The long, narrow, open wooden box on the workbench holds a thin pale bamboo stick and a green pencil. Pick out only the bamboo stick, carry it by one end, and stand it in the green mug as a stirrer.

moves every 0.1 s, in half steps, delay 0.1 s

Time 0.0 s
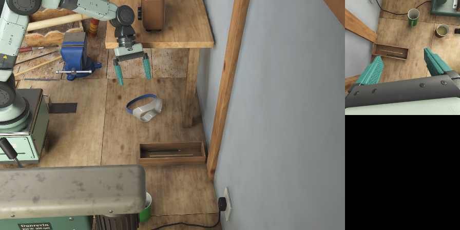C545 R477721507522583449408501461094e393641511

hold
R506502495500498500500
R512504486501494501500
R526512470501486501500
R544522456503476503500
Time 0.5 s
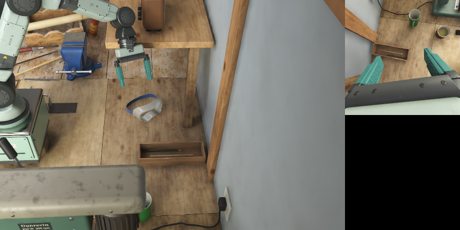C545 R480722504524583450410500456094e394641509

R558536448503470506500
R570548448503466506488
R575560457503464506500
R573570467504464504476
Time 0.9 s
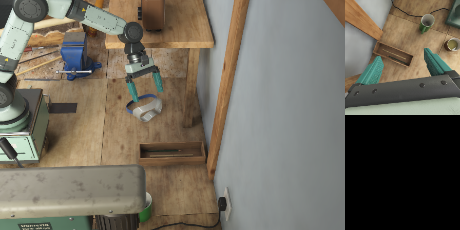C545 R494732493531586458423497437083e404646504

R570576481504464504500
R567584489504462504488
R562586499503462503500
R561588506504464504488
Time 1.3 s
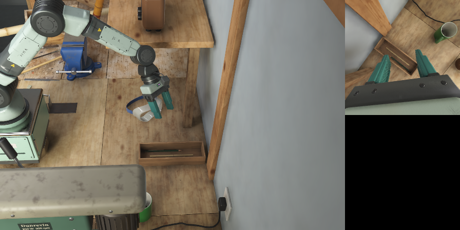C545 R508749491537588470442496418058e417655499

R558592512504464504500
R555590514504464504488
R550594519504462504500
R547594521504462504488
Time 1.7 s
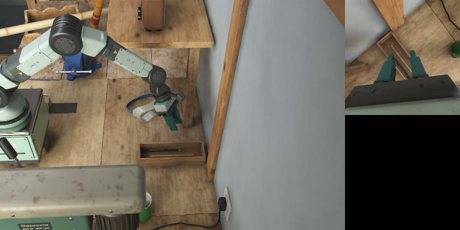C545 R520768493540590482466497406034e429669492

R545598524504462504500
R542596524504464504500
R537598522503464506500
R532590519504466504500
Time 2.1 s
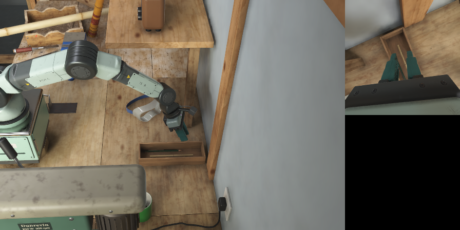C545 R527786497539592494489498401022e437684487

R522576515503474503500
R514556509501482501500
R508530506501488501500
R501514501
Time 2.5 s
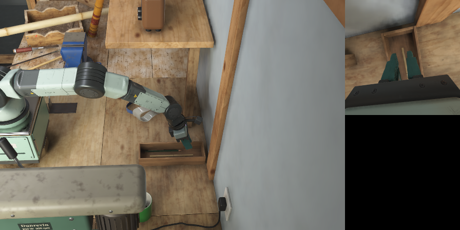C545 R532800500537593502507500400022e443702482

hold
hold
R501502501
R503516500
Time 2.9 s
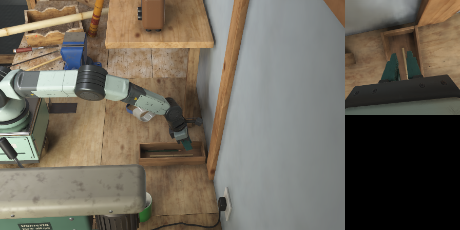C545 R532801500537593503507500400022e443703482

R506534500
R511552500
R513562502
R510550502
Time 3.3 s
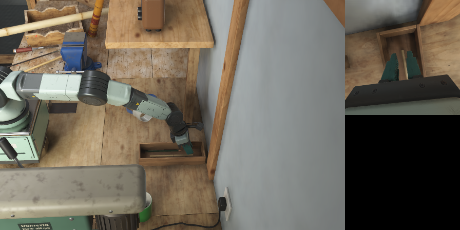C545 R534811500537593503507500400022e445712483

R508534500
R504516499
R500508500
hold
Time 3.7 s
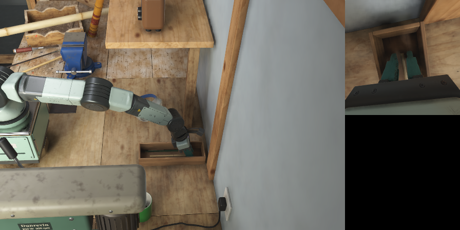C545 R535815500537593503507500400022e446717484

R500500500500500500478
hold
hold
hold
hold
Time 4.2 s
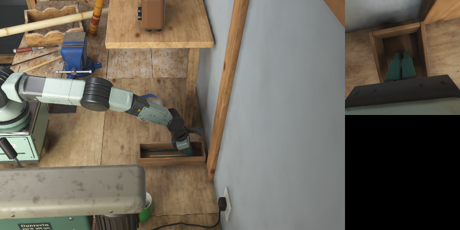C545 R535815500537593503507500400008e446717484

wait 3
R501484499500500497500
R502464496499500493500
R499434490499502487500
R496416484498504483500
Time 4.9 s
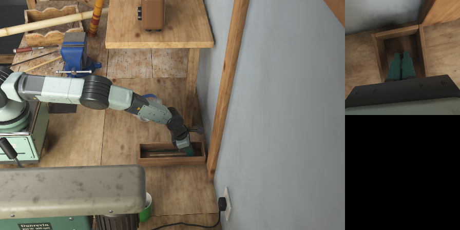C545 R535811500540591502507499400008e445709483

R494400473497504476500
R490402463495502474500
R485400451495504472500
R480408447495504472500
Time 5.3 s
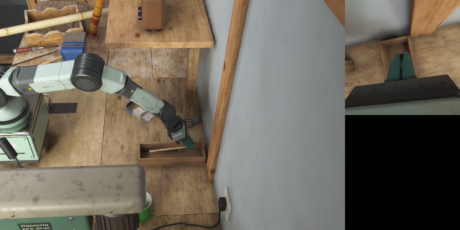C545 R534793494554584499505496400008e440691485

R478414441494504470500e465426591
R477416431495504469500e469446587
R474420423494506467500e474464566
R471426417494506467500
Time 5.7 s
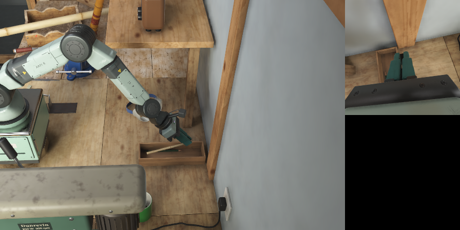C545 R528772480573568495500492400008e431673504

R469432411494504467500
R466442411494504467500
R465452410494504467500
R462456407494504467500
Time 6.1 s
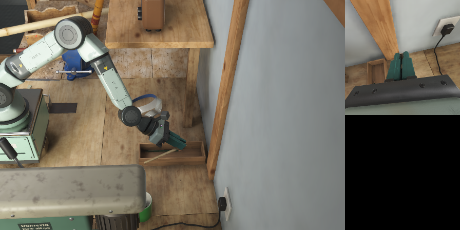C545 R521758462587549490494489401008e429670504

R461464403494504467500
R459472404495504466500
R462480410497504467500
R466486417495504469500e519534441
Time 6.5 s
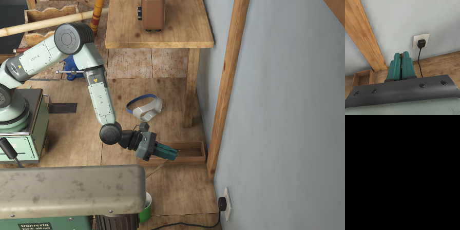C545 R514751444595529486489488401008e431672498

R474496440497504476500
R483504464498502486500
R493506484
R497504494500500497500
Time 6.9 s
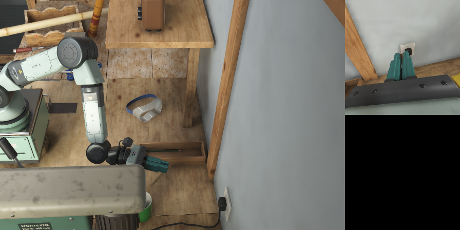C545 R508750431598512483485487402008e435678488

R500500500
hold
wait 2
R503500500
hold
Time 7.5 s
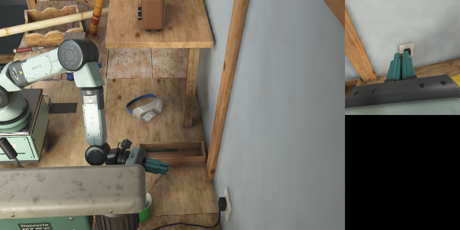C545 R508750430598511483485488402008e435679488

hold
hold
R496514501
R493530501
R486548500
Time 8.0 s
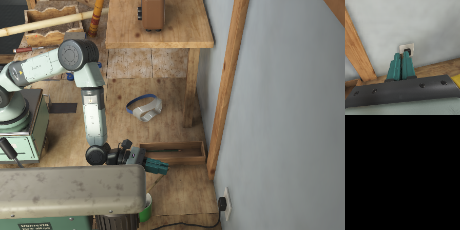C545 R508752431598511483485488402008e436681487

R483560499
R480570499
R480574499e528570504
R483566499e524568508
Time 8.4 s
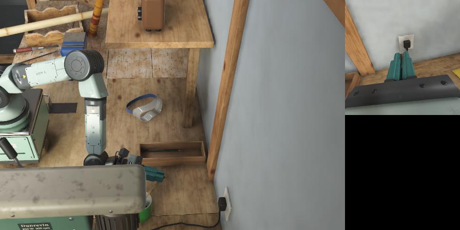C545 R504765430598511483484488402008e441692486

R486558500
R490540498
R494530500
R497514500
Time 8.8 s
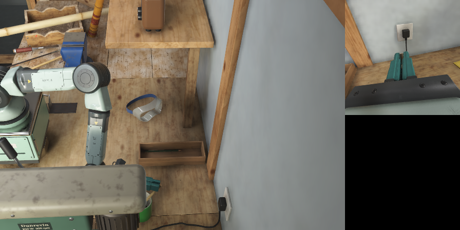C545 R502775430598511483485488402008e444702485

R500506500
hold
hold
R500500500500500500516
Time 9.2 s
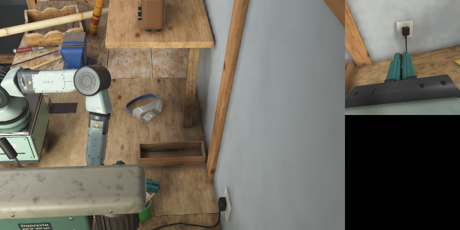C545 R502777430598511483485488402008e444702485

hold
hold
hold
R497498500500500500516
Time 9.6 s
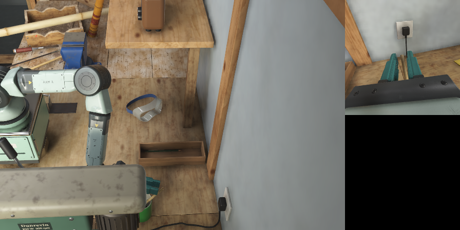C545 R502777430598511483485488402024e444702485

R490488501
R481474504500500500515
R472454505
R464438506500500500514
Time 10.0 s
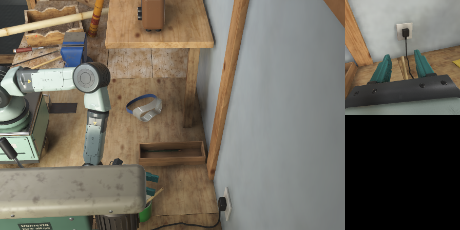C545 R498771431598511483484488402053e442697486

R466432507
R470430506500500500514
R477444505e479446506
R484462504
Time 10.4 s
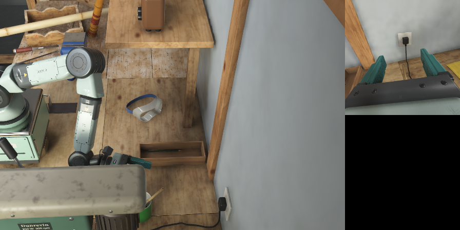C545 R491758432598511483484488402080e438685489

hold
R500494500
hold
hold
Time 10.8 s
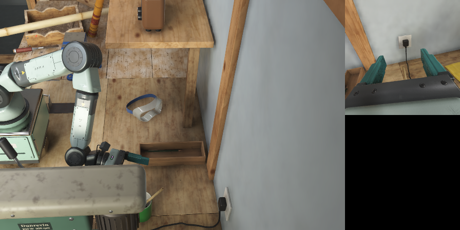C545 R490755432598511483484488402080e437682489

hold
hold
hold
hold
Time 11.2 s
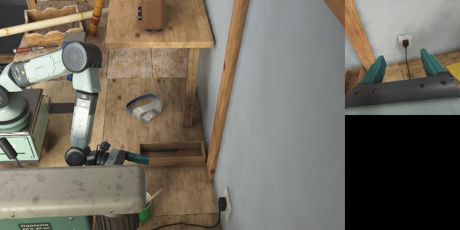C545 R490755432598511483484488402080e437682489

hold
hold
hold
hold
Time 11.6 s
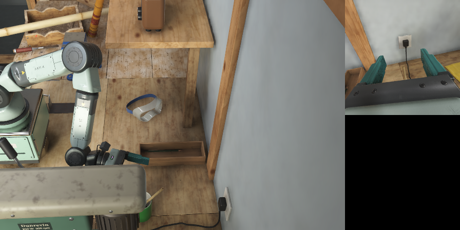C545 R491755432598511483484488402080e437682489

done
